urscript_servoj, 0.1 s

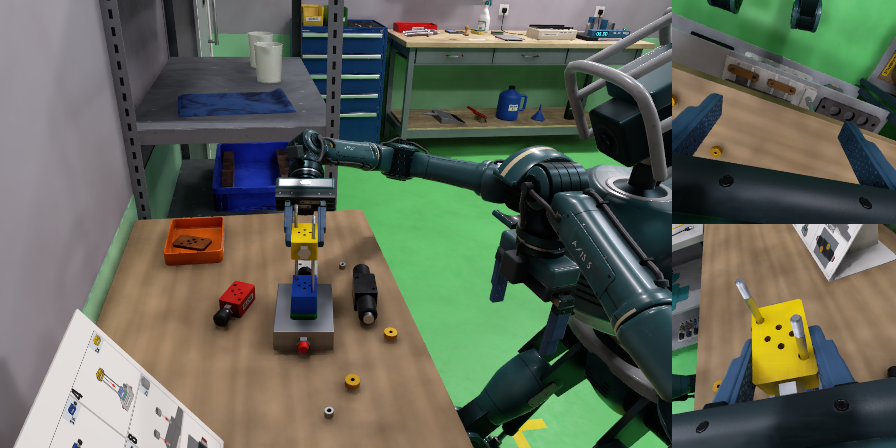R joints 79 58 -62 88 -53 67 -49, 539 -197 193, 23 83 -50, 96 -27 0, 46. L joints 104 32 -68 124 117 -106 98, 290 94 188, 0 0 -100, 0 100 0, 110. Torso joints 253. Base. Camera 734 556 646, -28 -83 -48, -95 30 3
servoj([1.3866, 1.0144, -1.0841, 1.5332, -0.9235, 1.1616, -0.8582]) # right
rq_move(149) # right
servoj([1.8218, 0.5649, -1.1939, 2.1630, 2.0499, -1.8555, 1.7092]) # left
rq_move(0) # left
set_torso([0.253])
set_base([0.000, 0.000, 0.0000])

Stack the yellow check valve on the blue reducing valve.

servoj([1.2881, 1.0326, -1.0884, 1.5589, -0.9235, 1.0984, -0.9326]) # right
rq_move(172) # right
servoj([1.8220, 0.5662, -1.1931, 2.1659, 2.0506, -1.8549, 1.7109]) # left
set_base([0.000, 0.000, 0.0001])
